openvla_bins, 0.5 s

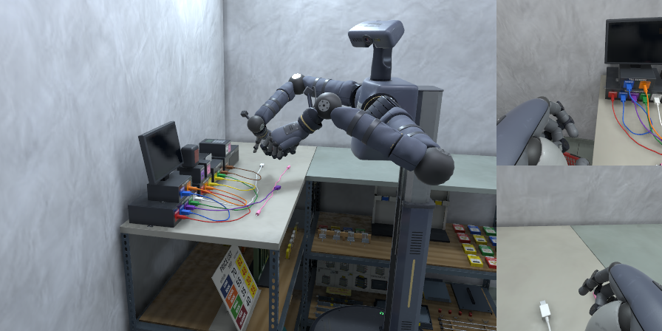R 68 -86 2073, -19 69 70, 79 -32 53, 48, tips 15 3 126, 15 89 126, 6 44 74, -10 40 66, -21 39 59. L 89 -30 1315, -12 69 71, 97 -7 23, 15, tips 17 -26 106, 17 -69 108, 6 -43 74, -10 -40 66, -21 -40 59. Base. Camera 636, 0 -96 -29

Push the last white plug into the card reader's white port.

130 145 154 120 191 163 73 128 139 128 128 119 128 128 128 128 128 128 128 128 128 128 128 128 128 128 128 128 41 128 128 128 128 128 128 128 128 128 128 128 128 128 128 128 128 128 128
